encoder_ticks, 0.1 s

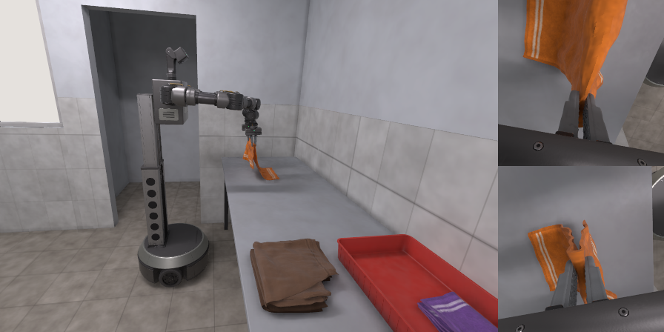R joints 87 10 -93 69 -84 -6 59, 610 -106 270, 8 0 -100, -100 0 -8, 12. L joints 87 7 -93 67 -84 -6 60, 610 92 270, 8 1 -100, -100 0 -8, 8. Torso joints 910. Base. Camera 310 -1749 638, 16 94 -30, 99 -15 4
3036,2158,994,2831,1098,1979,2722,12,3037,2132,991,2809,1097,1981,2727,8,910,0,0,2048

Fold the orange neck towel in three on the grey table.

3095,2169,973,2892,1089,2027,2768,7,3094,2143,974,2869,1084,2027,2777,5,910,0,0,2048
